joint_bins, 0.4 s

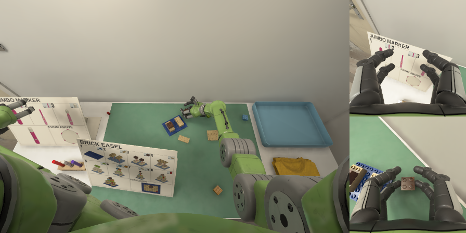R joints 2 13 27 27 69 -58 20, 631 -64 37, 44 60 -67, 81 -59 0, 25, tips 18 -21 146, 18 20 146, -18 23 147, -18 -23 147. L joints 65 -27 88 49 62 -83 68, 437 621 356, 77 28 -57, 34 -94 0, 62, tips 18 39 147, 18 -39 147, -18 -39 147, -18 39 147. Torso joints 805. Base. Head 0 60. Camera 100 1 872, 50 0 -87, 0 -100 0

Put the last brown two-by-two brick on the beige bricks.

128 107 157 140 120 113 153 52 128 128 128 128 128 128 128 126 127 128 129 127 128 128 128 128 128 128 128 125 128 128 128 128 128 128 128 128 128 128 128 128 128 128 128 128 128 128
